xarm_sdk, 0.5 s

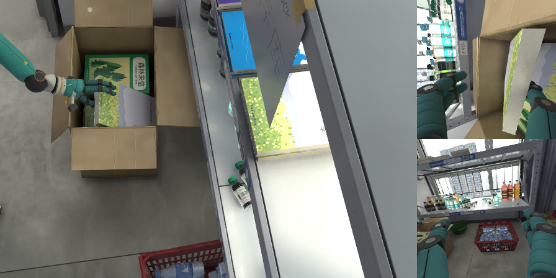R 331 -387 768, 91 41 -7, 40 -91 -8, 126, tips 0 -75 146, 12 74 147, -12 74 147. L 475 433 483, 87 19 -45, -44 -9 -90, 101, tips 0 76 145, 12 -43 147, -12 -42 147. Base. Camera 825 -589 2372, 0 44 -90, 99 15 8
right.set_servo_cartesian([330.8, -386.7, 767.6, -129.1, -83.7, -26.8])
right.set_gripper_position(850)
right.move_thumb(0.0, -74.9, 145.6)
right.move_index(11.5, 73.7, 146.7)
right.move_middle(-11.5, 73.7, 146.7)
left.set_servo_cartesian([474.5, 432.8, 483.3, -116.5, 0.1, -77.8])
left.set_gripper_position(683)
left.move_thumb(0.0, 76.1, 144.6)
left.move_index(11.5, -42.7, 146.8)
left.move_middle(-11.5, -42.1, 146.7)
base.move(0.0, 0.0, 0.0)

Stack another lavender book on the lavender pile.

left.set_servo_cartesian([478.5, 434.1, 467.8, -123.7, 0.8, -77.8])
left.set_gripper_position(470)
left.move_thumb(0.0, 53.7, 147.9)
left.move_index(11.5, -26.6, 144.9)
left.move_middle(-11.5, -26.5, 144.8)
base.move(0.2, 0.0, 0.0)
